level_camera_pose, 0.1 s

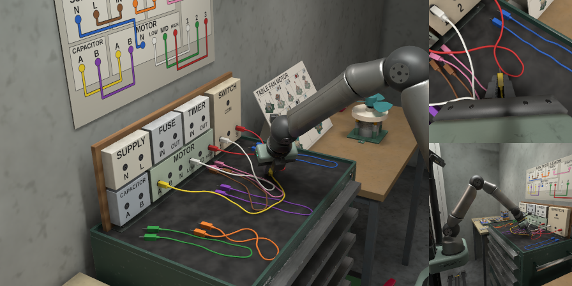R 140 753 1385, -12 82 56, 98 0 20, 12. Camera 1732, -1 43 90, 100 3 0
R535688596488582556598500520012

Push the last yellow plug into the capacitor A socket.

R536686591488582556598500520000
